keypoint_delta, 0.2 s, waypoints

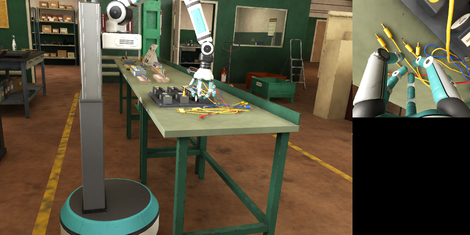R 149 310 1602, -8 100 0, 100 8 -2, 88, tips 0 -37 146, 16 -5 146, 56 77 143, -14 20 147, -16 -5 147. Base. Camera 1259, 1 26 96, 100 -4 0

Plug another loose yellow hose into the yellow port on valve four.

R499502501495499500504500500t500500500i500500500m502503498r500499501l500500500 B500500500
